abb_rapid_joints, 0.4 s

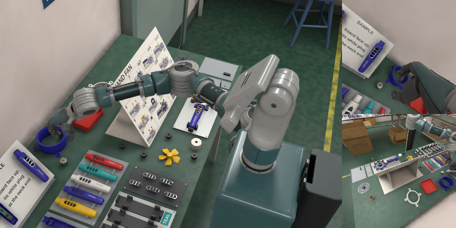R joints 73 38 -84 75 52 -55 47, 700 -168 890, -1 0 -100, 100 0 -1, 36, tips 15 21 125, 24 72 126, 6 72 125, -10 40 66, -22 39 59. Torso joints 711. Base. Camera 79 574 1963, 21 -66 -72, -94 -35 5
MoveAbsJ [73.3,37.8,-84.0,75.1,51.9,-54.8,47.4], vmax, fine, tool0;
g_MoveTo 36.2;
Set_thumb [15.0,21.0,124.7];
Set_index [23.6,72.0,125.5];
Set_middle [6.0,72.4,125.0];
Set_ring [-9.7,40.0,65.9];
Set_little [-21.6,38.7,59.1];
Set_torso [711.4];
Set_base [0.0,0.0,0.0];

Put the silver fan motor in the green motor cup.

MoveAbsJ [69.3,32.8,-86.0,69.0,47.8,-49.6,50.5], vmax, fine, tool0;
g_MoveTo 35.7;
Set_thumb [14.9,21.5,123.9];
Set_index [23.6,72.4,125.5];
Set_middle [6.0,72.3,125.0];
Set_ring [-9.8,39.9,65.9];
Set_little [-21.4,39.0,58.3];
Set_base [-0.2,-0.1,0.0];
